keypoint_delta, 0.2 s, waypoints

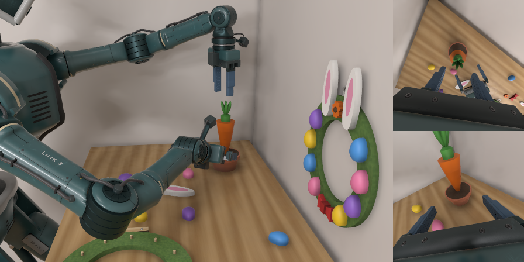R 52 429 1011, 35 41 84, 92 0 -38, 110. L 81 258 1097, 2 100 0, 45 -1 -89, 60. Base. Camera 1317, 0 33 94, 100 0 0

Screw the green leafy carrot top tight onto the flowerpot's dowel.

R500500500 L468491471512499503512501503 B500500500
